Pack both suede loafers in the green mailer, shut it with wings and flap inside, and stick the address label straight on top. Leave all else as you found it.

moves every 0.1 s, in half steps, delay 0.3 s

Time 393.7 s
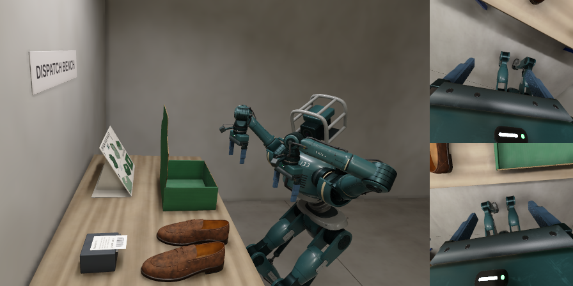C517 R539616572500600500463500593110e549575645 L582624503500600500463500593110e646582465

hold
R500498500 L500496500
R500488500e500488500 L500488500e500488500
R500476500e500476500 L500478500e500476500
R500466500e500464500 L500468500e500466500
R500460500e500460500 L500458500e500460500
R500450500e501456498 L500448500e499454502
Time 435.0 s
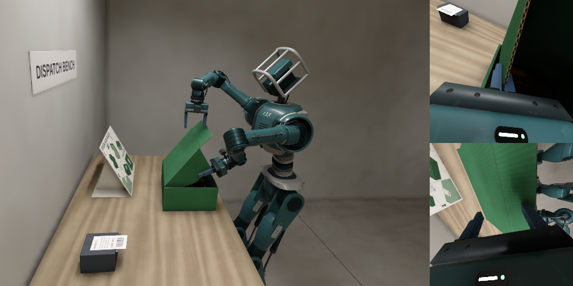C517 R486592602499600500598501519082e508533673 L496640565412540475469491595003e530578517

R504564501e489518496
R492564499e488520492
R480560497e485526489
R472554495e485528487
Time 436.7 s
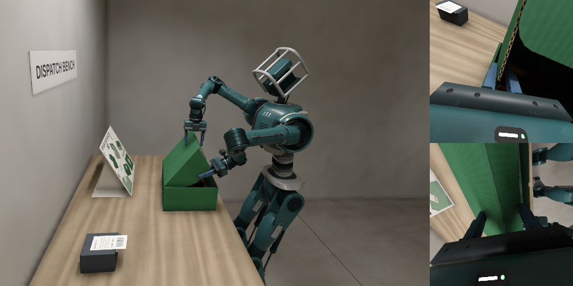C517 R485614602501600500598499519070e503541672 L496640565413542476469491595024e530578516

R500502500499500502509 L546522507504500482500
R500502500499500502500 L554528497504500474500e509506486
R502506501 L542522468505500466500e529476453
R504512501500500506500 L525510437507500460500e565460408
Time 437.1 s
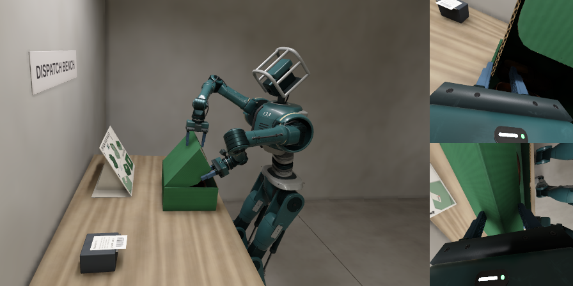C517 R487615602496600499598504519068e504540673 L499642566415546476469492595037e530579516

R511524504499500515500 L506498411507504460500e610462374
R521534505497500522500 L492486398506508462500e636460377
R528540505494500525500 L481476394505510466500e642458398
R532546506493500527500 L477470393506512468500e637470426
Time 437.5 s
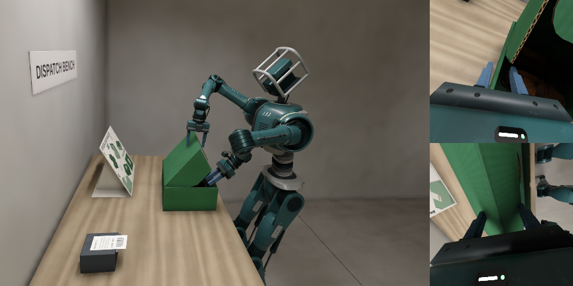C517 R488615602494600499598506519069e504539674 L508646560428565478468496594036e537576506

R530550506495500528500 L475468397506514470500
R527552507496500530500 L475470403504514474500
R525554506496498530500 L480476428503510480500
R521552505495500528500 L488486454503506486500
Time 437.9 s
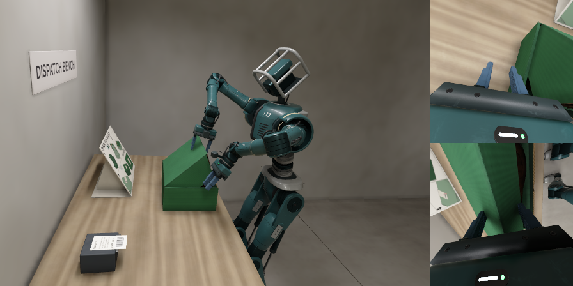C517 R493623603476597495595524518069e506536673 L505641538445583486473499596036e566568484

R520554504496500526500 L495494477501504492500
R516552503496500526500
R512546502494500523500e487542443
R509536503496500518500
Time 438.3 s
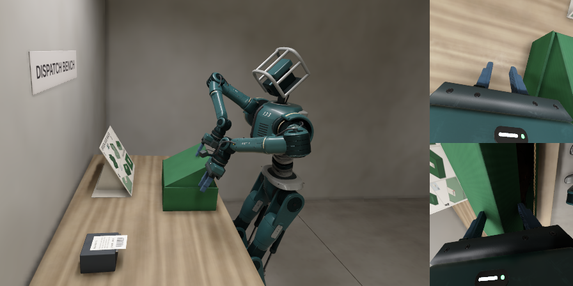C517 R499634604455589492587546517070e505537663 L500636522457590492481499598036e579565480

R508524501498500506500
R506516502503500492500
R506508502505500479500
R508502503506500470520
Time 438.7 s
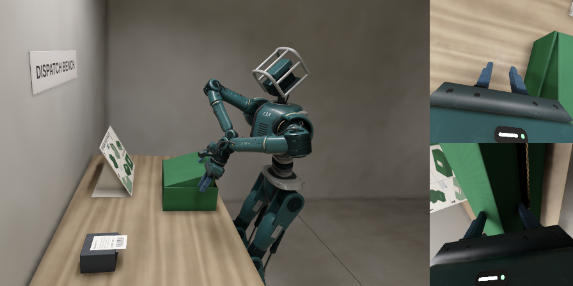C517 R502644605440579489578561514070e502547651 L500636521459591493481500598036e579565480

R508498501506500470500
R510502501504500474500
R515508501503500480500
R515514501503500486500
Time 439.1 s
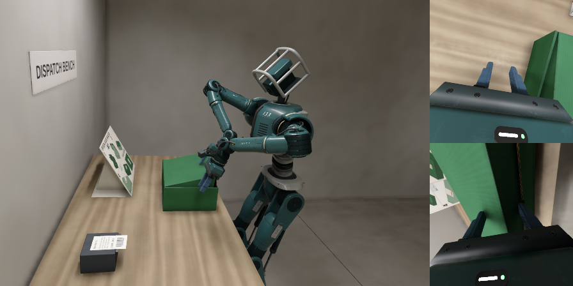C517 R503646605450586491585550516076e502545655 L500636521459591492481500598036e579565480

R514528503e495516490
R510538501e491524482
R508540503499500502500
R506538502499500504500e485544495
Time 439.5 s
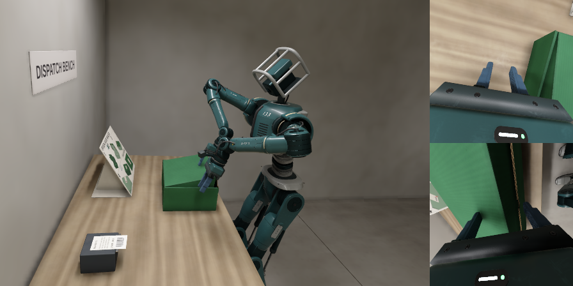C517 R506647606464593493591537517090e502545659 L500636521459591492481500598036e579565480

R504532501499498504500e487546500 L500500500
R502524501499500504500e491540503
R500516500499500504500
R500512500
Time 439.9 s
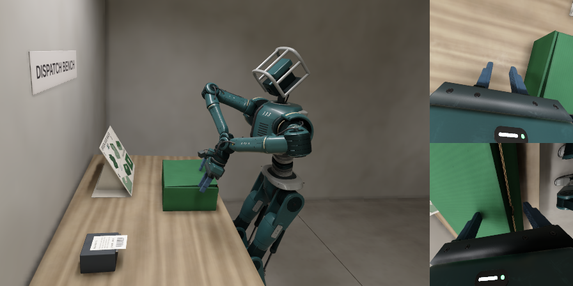C517 R507655606463593493591538517090e499552656 L500636521459591492481500598036e579564480

hold
R500502500500500500500
R500502500
hold
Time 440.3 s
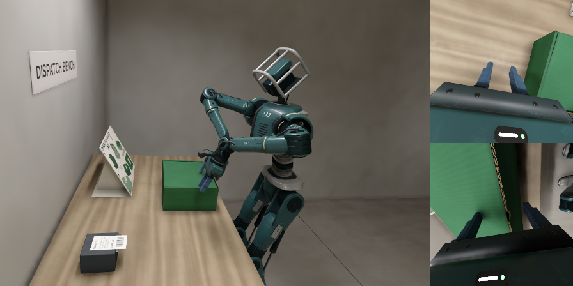C517 R507659606460591492590540517090e498557656 L500636521459591492481500598036e579565480

R500500500 L498500499500500500497
R504490501 L489504494496506501500
R508478503 L479506487489514503500
R510454514 L461510477478526503500
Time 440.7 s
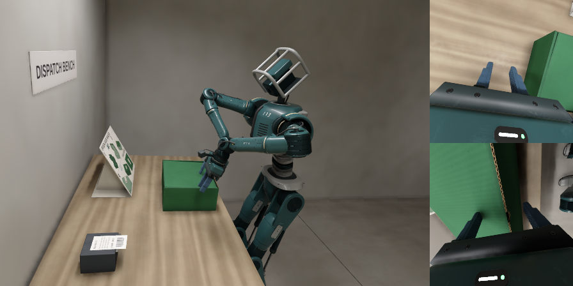C517 R507659606460591492590541517090e498558656 L500636521459591492481500598036e579565480

R509432530 L443512468472536503500
R498424556 L434514463467542504500
R487428578e525444614 L433512461465544503500
R471444598e533468648 L430512462465544503500
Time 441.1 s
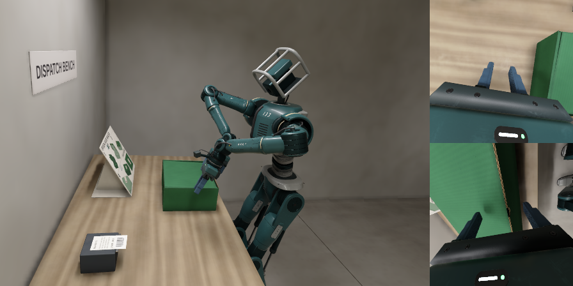C517 R509652608460591492590540517090e499554658 L494637518456589488495511599033e576565480

R461464611 L429514461465544505500e466514512
R454478618 L429514461465546505500e474528508
R453482615 L432514463465544505500
R455484609e596542654 L436512464466542506500
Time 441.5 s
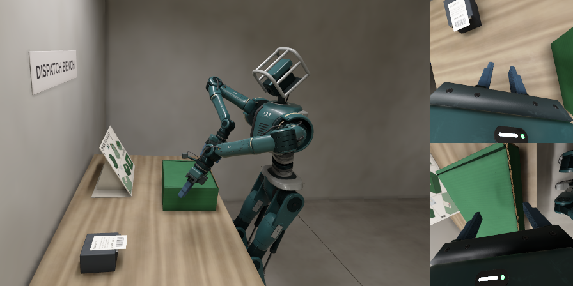C517 R505638626460591492590540517090e504543682 L479640509449584482526535590033e568564483

R457488604501502503500e604584649 L439512469469540504500
R456488606e615608629 L439512469471538505500
R453486609e626620608 L436512466469540504500e470520513
R452486613e622622577 L434512465467542504500
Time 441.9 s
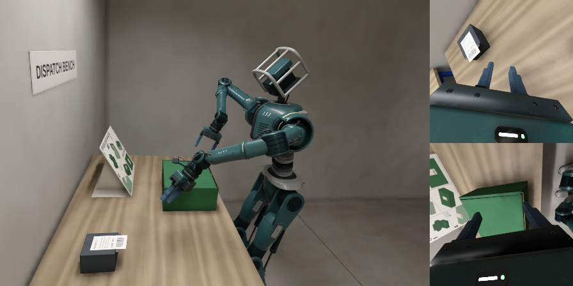C517 R496634650461592492590540517090e521545716 L465643502439577479550557566033e561568486

R452486617e604606543 L436514466467542504500e468526521
R451486621 L444510471473534504500e473524518
R452486619e561546512 L463508479480524502500
R459488602e536506506 L478504490489514503500
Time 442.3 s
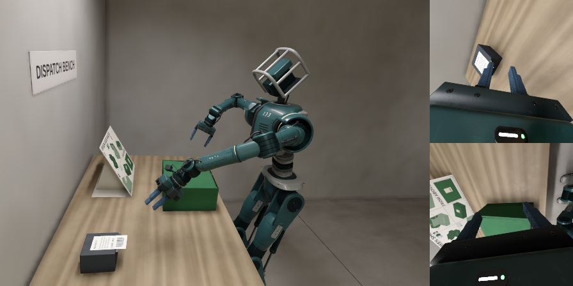C517 R486631673460591492590540517090e547570739 L451646495431570482563570534033e554572490

R471490573e520492504 L491500497
R482492540
L501500498500500500500
R497498503
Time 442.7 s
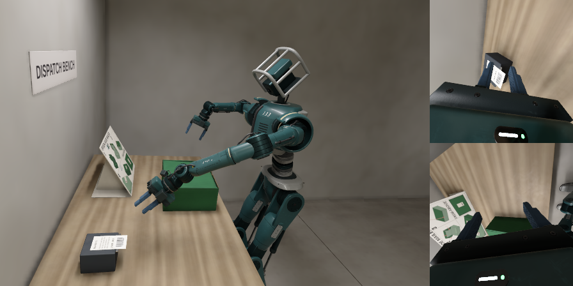C517 R478629696461592492590540517090e561581742 L443647491427567484565574514033e549575494

hold
hold
B500502500
B501507500
R501500498 B502515500
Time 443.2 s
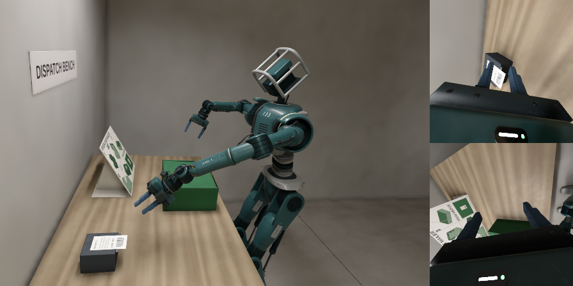C517 R476628700460591492590540517090e562581743 L443647491427567484565574514033e549575494

B503523500
B503529500
L501500498 B504531500
B504532500
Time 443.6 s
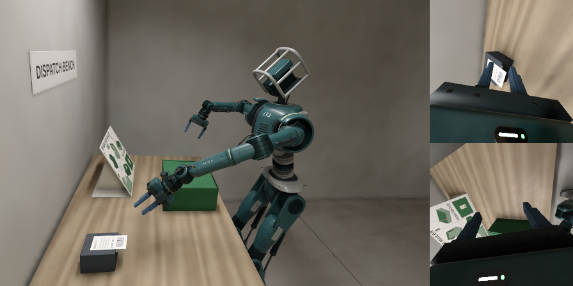C517 R476628697460591492590540517090e563581740 L443647488427567484565574514033e550575491

B504531501
B503527501
B503521500
B502514500
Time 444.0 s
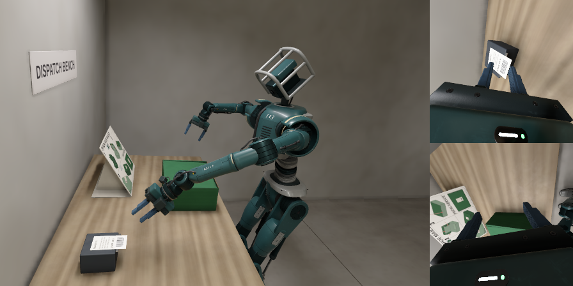C517 R478628684460591492590540517090e564581727 L445647475427567484565574514033e551575478

hold
hold
hold
hold
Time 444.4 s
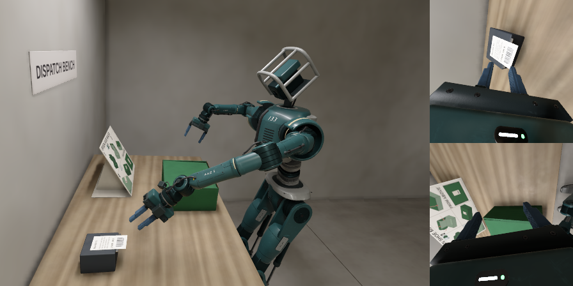C517 R478628674460591492590540517090e564581717 L446647465427567484565574514033e552575468

hold
hold
hold
L496508501
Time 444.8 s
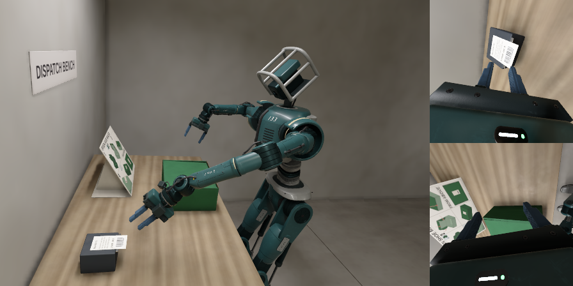C517 R478628674460591492590540517090e564581717 L446647465427567484565574514033e552575468

L492520499
L487538502
L483548501
L478552501
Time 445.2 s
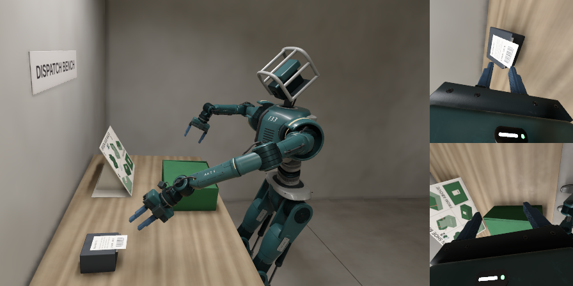C517 R478628674460591492590540517090e564581717 L446648465427567484565574514033e552575468

L475550498e472548533
L474544495e476552534
L474536495e477548537
L476524496e480538535
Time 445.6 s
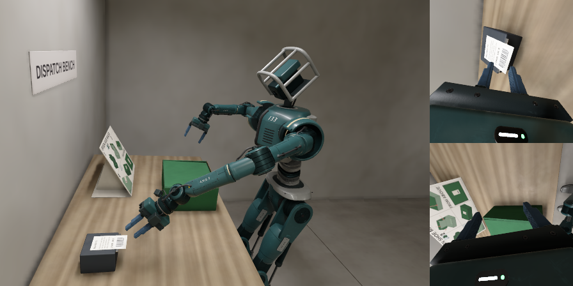C517 R478628674460591492590540517090e564581717 L442657465427567484565574514033e547582473

L482518496e484532528
L491510497e490518518
L494502498
L496486499
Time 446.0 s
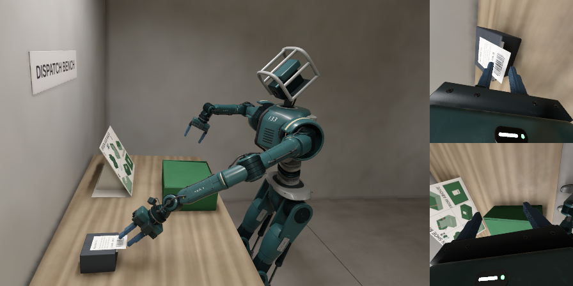C517 R478628674460591492590540517090e564581717 L437665465427567484565574514033e542592481

L496476499500500500467
L494476498
L494484498
hold
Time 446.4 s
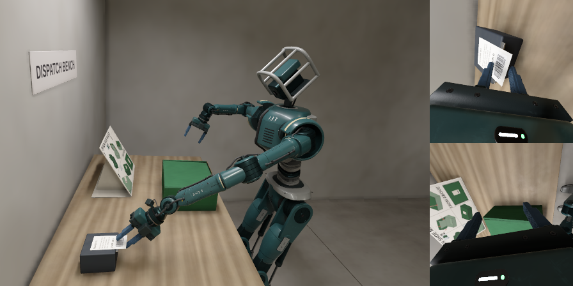C517 R478628674460591492590540517090e564581717 L435665464427567484565574514033e541593483

hold
hold
hold
hold
